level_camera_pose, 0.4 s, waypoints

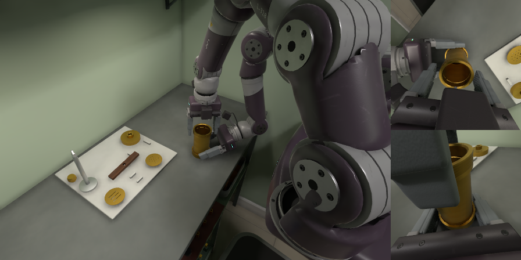R 38 555 545, -90 37 -21, -23 1 97, 66. L 42 468 549, 0 100 0, -99 0 -13, 78. Base. Camera 575, 2 65 76, 100 -4 0
R510639386410537479477501597066 L511617387500600500401500487078 B500500500

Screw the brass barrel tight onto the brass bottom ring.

R510639386410538478477502597056 L510617387500600500401500488038 B501500500
